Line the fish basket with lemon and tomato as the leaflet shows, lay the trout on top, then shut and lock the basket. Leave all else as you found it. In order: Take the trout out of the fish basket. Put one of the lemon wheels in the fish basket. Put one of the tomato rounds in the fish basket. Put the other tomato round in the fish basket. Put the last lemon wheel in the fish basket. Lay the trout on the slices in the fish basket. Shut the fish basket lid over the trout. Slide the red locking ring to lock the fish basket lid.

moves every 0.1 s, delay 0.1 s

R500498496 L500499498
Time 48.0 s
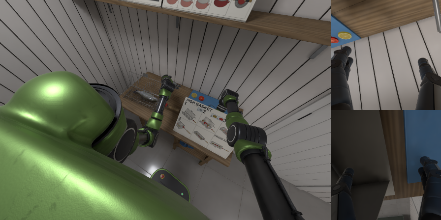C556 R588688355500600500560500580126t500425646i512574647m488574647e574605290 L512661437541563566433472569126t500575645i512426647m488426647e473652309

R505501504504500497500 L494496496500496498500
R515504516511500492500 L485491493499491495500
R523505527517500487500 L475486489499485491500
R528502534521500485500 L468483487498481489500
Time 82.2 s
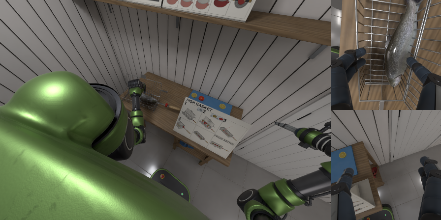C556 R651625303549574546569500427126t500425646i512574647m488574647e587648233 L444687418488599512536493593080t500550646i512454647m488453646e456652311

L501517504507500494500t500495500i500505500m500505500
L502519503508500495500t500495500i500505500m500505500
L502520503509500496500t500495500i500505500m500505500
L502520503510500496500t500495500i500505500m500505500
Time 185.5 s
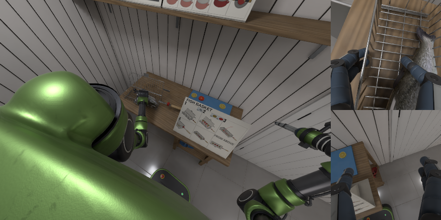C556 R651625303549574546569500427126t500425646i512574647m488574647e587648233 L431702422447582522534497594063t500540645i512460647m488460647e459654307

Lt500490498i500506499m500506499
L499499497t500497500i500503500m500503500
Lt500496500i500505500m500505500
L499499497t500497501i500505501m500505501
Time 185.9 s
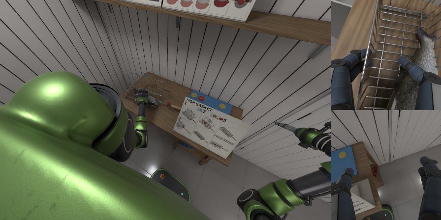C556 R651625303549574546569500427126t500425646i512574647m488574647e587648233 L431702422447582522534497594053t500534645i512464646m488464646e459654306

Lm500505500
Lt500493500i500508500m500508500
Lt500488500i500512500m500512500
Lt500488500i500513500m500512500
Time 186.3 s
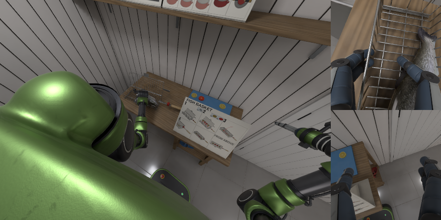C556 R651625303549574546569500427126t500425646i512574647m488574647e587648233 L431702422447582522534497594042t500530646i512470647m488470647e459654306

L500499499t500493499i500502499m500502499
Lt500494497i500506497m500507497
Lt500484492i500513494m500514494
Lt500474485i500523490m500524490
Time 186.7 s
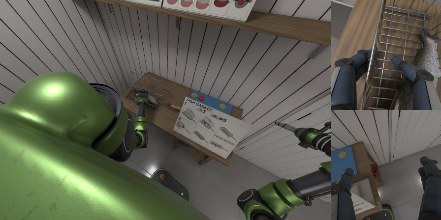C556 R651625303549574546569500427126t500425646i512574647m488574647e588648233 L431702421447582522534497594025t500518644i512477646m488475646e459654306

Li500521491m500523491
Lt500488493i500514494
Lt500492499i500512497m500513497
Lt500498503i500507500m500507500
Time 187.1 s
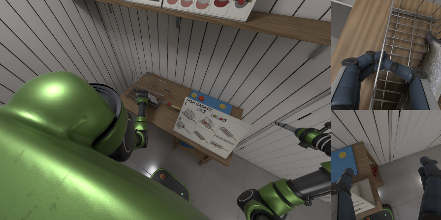C556 R651625303549574546569500427126t500425646i512574647m488574647e588648233 L431702421447582522534497594000t500499633i512493640m488493640e459654306

Lt500496501i500508499m500508499
Lt500498501i500507499m500507499
Lt500501503i500503500m500503500
Lt500504504i500501501m500500501
Lt500506505i500499501m500499502
Lt500506504i500499501m500498502
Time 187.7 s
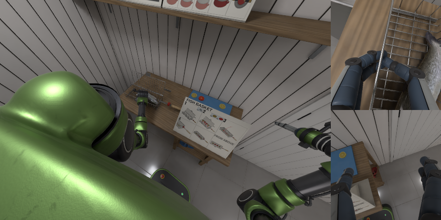C556 R651625303549574546569500427126t500425646i512574647m488574647e587648234 L431701422447582522535497594000t500500639i512494644m488494643e459655306

Lt500510504i500495501m500495502
L500500501t500510503i500494502m500494502
L501500502t500509502i500493502m500493502
Lt500512502i500488503m500487503
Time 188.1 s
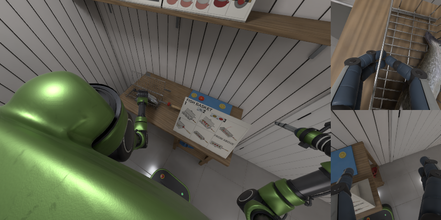C556 R651625303549574546569500427126t500425646i512574647m488574647e587648233 L431701422447582523535497594000t500509643i512492644m488492644e459654306

Lt500507501i500491502m500490502
L499501498t500510501i500484502m500484503
L498501497t500504500i500487502
L497500496t500508500i500481502m500480502
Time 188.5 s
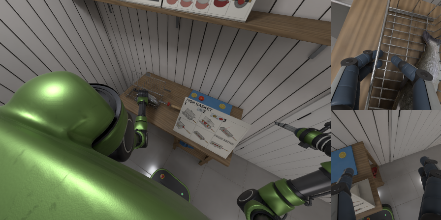C556 R651625303549574546569500427126t500425646i512574647m488574647e587648233 L432701422447582523535496594017t500520645i512485645m488486645e459654307

L497498496t500504500i500488501m500483502
L497496497t500507500i500494500m500477502
L498493498i500500499m500479502
L498491499t500507500i500499500m500478501
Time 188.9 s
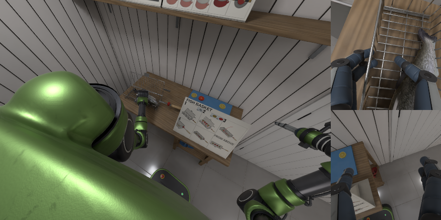C556 R651625303549574546569500427126t500425646i512574647m488574647e587648233 L431701422447582522535496594038t500527645i512469647m488475645e459654306

L499488500i500499500m500480501
L501488501t500506500i500498499m500479500
L502488502t500506500i500499499m500479500
L504488502500501501500t500506500i500499499m500479500
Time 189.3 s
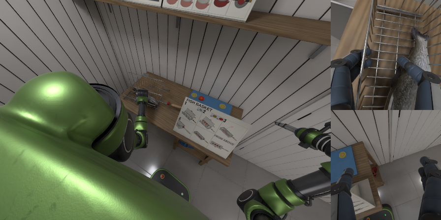C556 R651625303549574546569500427126t500425646i512574647m488574647e587648233 L432699422448582523534496594053t500533645i512463647m488465645e459654306

L505488501t500506500i500499500m500479500
L506489500500502501500t500505500i500500499m500479500
L507489500t500506500i500499500m500478499
L508492499500502500500
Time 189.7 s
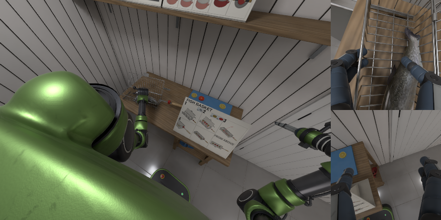C556 R651625303549574546569500427126t500425646i512574647m488574647e587648233 L433696423448582523536496593067t500540645i512455647m488457646e459654306

L509495499500502500500t500506500i500501500m500479498
L509498499500502500500
L510499499500502501500t500506500i500503500m500480498
L511499499500502501500m500482498
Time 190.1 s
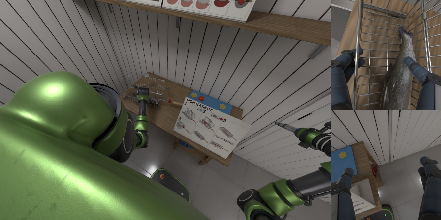C556 R651625303549574546569500427126t500425646i512574647m488574647e588648233 L436694423449582525538495592081t500546645i512447646m488449646e460654306

L511499499500502501500t500506500i500504501m500481498
L511499499500502501500t500504500i500506501
L511499499500502500500t500505500i500505501m500480497
L511500499t500504500
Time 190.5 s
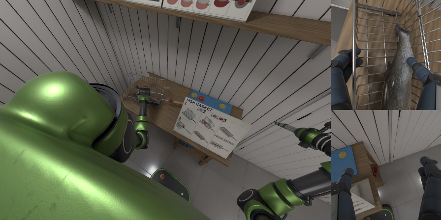C556 R651625303549574546569500427126t500425646i512574647m488574647e588648233 L438694423449582527541495591091t500552645i512443646m488446646e460655305

L510500499500501500500t500505500i500505502m500479497
L510500499500501501500t500504500m500478497
L509500499500501501500t500504500i500506502m500478496
L509500500500501501500t500504500i500507502m500477495
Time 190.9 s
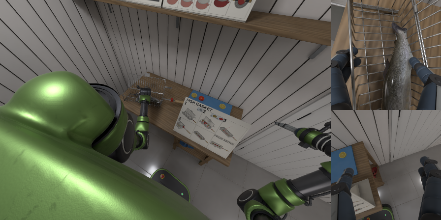C556 R651625303549574546569500427126t500425646i512574647m488574647e588648233 L441694423451582529543494590100t500557646i512438646m488442646e461655305

L508500500t500505500i500507503m500475494
L507500501499500501500t500505500i500506503m500474494
L506501502499500501500t500505500i500507503m500473493
L505501502t500505500i500507503m500472492
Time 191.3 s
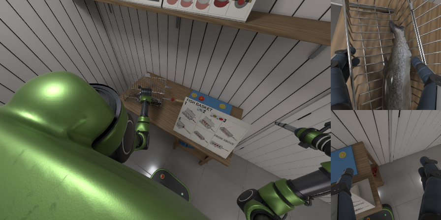C556 R651625303549574546569500427126t500425646i512574647m488574647e588648234 L444693424452582530545494589109t500562646i512433646m488439646e461655305

L504501503t500505500i500507503m500471491
hold
L502502503t500506499
Lt500507498i500509503m500471490
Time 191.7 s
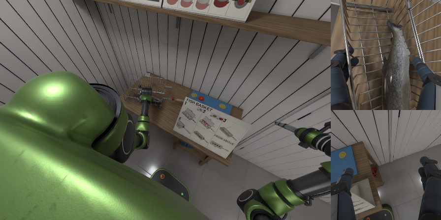C555 R651625303549574546569500427126t500425646i512574647m488574647e588648234 L445693425452582531546494588113t500564647i512430646m488437647e461655306

Lt500508498i500510503
Lt500509497m500470489
Lt500510497
Lt500510497i500511503m500469489
Lt500511496m500469488
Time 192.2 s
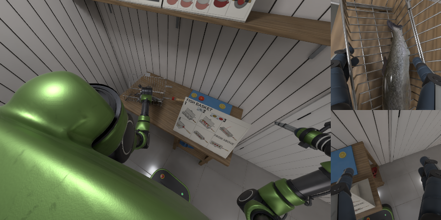C555 R651625303549574546569500427126t500425646i512574647m488574647e588648234 L445693425452582531546494589113t500564647i512431647m488438647e461654307

L500503500t500506498i500506502m500483496
L499506499501499502500t500499500m500497500
L499509497502499501500t500493501i500507502m500502501
L499511496503499501500t500491502i500508502m500504501
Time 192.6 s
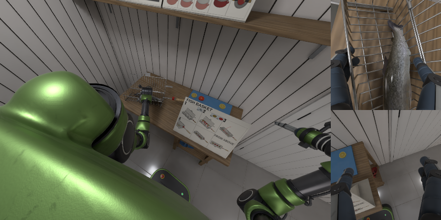C555 R651625303549574546569500427126t500425646i512574647m488574647e588648234 L445693425452582531546494589113t500566646i512432647m488439647e461655306

L498511495504498501500t500503499i500501499m500492499
L498511495505498501500i500498498m500487498
L499509495m500484498
L499505496503499501500m500483497
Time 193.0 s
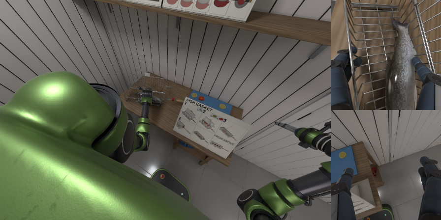C556 R651625303549574546569500427126t500425646i512574647m488574647e588648233 L445697424452581534546490588107t500564647i512435647m488444648e461656303

Lm500481497
Lm500479496
Lm500478496
Lm500476495
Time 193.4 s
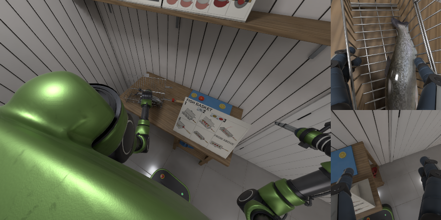C556 R651625303549574546569500427126t500425646i512574647m488574647e587648233 L445698423453580536546487588112t500567646i512433646m488443647e461656301

L500500499499500500500t500499500i500503501
L500501501497500501500m500475494
L500503502494499502500i500503501m500489498
L499504502492498504500t500496501i500506502m500498500
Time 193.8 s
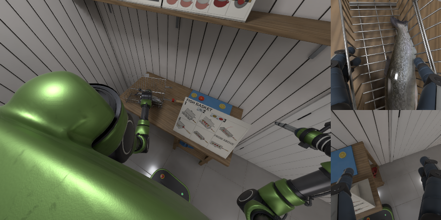C556 R651625303549574546569500427126t500425646i512574647m488574647e587648233 L445699423454581536547487588112t500566646i512433646m488442647e461656301

L499504502490498505500t500491502i500510502m500503500
L500505501490498505500t500485503i500514503m500507502
L500504500491498504500t500480502i500517502m500510501
Lt500476501i500520502m500514501
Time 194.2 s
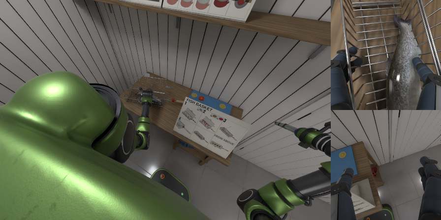C555 R651625303549574546569500427126t500425646i512574647m488574647e588648234 L445700424451582529546496588104t500563647i512437647m488446647e461655305

L499504498t500480501i500517501m500511501
L499504497t500471499i500524500m500519500
L498504496t500474500i500522501m500517500
L498503495t500470498i500525500m500521499
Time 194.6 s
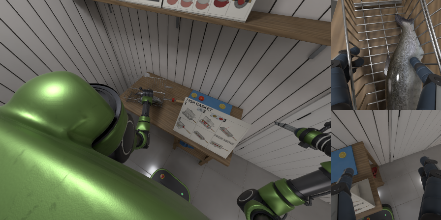C555 R651625303549574546569500427126t500425646i512574647m488574647e588648234 L445700424450582527546499589094t500557646i512442647m488449647e462654307

Lt500474499i500523500m500518499
L498502495497499502500t500472498i500525499m500520499
Lt500475498i500523499m500518499
L498502495t500468497i500528499m500523498
